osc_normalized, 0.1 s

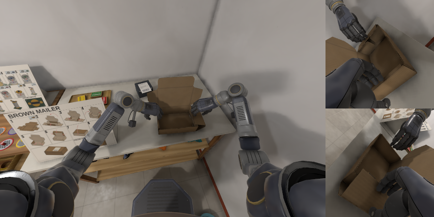R 499 -236 89, 21 4 -98, -5 100 3, 37, tips 15 20 124, 19 70 124, 4 73 125, -12 74 122, -28 76 109. L 478 42 88, 22 -1 -98, -9 100 -3, 38, tips 15 -20 124, 21 -73 124, 4 -73 125, -13 -73 122, -27 -76 109. Base. Camera 104 0 624, 64 -2 -77, -3 -100 0

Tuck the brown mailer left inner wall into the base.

[-0.002, 0.000, 0.001, 0.000, 0.000, 0.000, 0.20, 0.000, 0.000, 0.000, 0.005, 0.009, 0.001, 0.000, 0.000, 0.000, 0.000, 0.000, 0.000, 0.000, 0.000, 0.000, -0.004, -0.001, -0.025, 0.000, 0.000, 0.000, 0.21, 0.000, 0.000, 0.000, -0.001, 0.007, 0.005, 0.000, 0.000, 0.000, 0.000, 0.000, 0.000, 0.000, 0.000, 0.000, 0.000, 0.000, 0.000]
